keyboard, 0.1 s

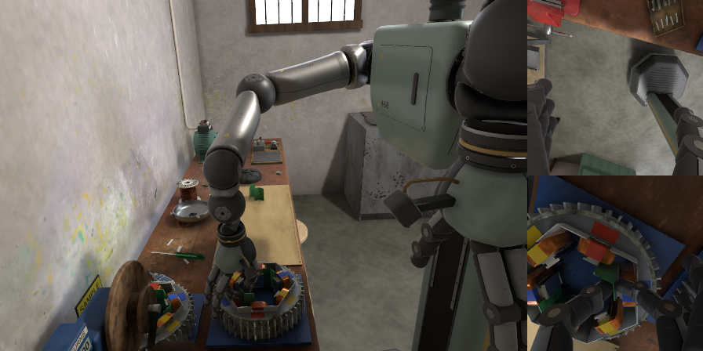R -73 549 637, 6 100 5, -86 8 -50, 1, tips 0 -11 144, 23 77 145, 0 8 146, -23 78 145. L 187 249 266, 0 100 0, -16 0 99, 126, tips 0 76 145, 23 -74 147, 0 -74 147, -23 -74 147. Base. Camera 649, -2 38 93, 100 4 0

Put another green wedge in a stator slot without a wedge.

R> r5 q3 z2
